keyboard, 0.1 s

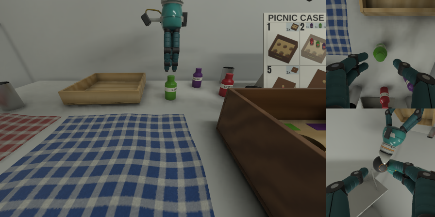R 144 -136 328, -78 4 63, -57 40 -72, 50, tips 0 -34 145, 12 33 146, -12 33 146. L 23 65 404, -1 100 0, 0 0 100, 50, tips 0 34 146, 12 -33 147, -12 -33 147. Base. Head 0 30. Camera 989, 0 50 87, 100 0 0

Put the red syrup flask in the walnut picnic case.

R> d7 f10 w11 k10 e4 j7
